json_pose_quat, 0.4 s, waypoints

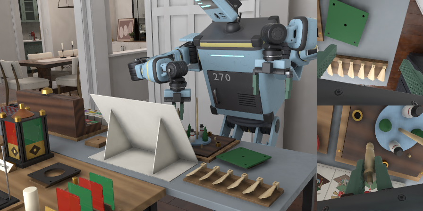R 452 -76 137, 0 0 -100, -50 86 0, 17. L 450 330 281, 0 0 -100, 11 99 0, 110. Base. Camera 1658 788 551, -76 -61 -24, -62 78 -4
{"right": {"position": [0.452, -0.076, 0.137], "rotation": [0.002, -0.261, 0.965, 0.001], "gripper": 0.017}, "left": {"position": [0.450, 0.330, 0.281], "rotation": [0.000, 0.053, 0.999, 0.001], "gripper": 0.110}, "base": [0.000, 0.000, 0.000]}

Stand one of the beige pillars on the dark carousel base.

{"right": {"position": [0.452, -0.076, 0.130], "gripper": 0.000}}
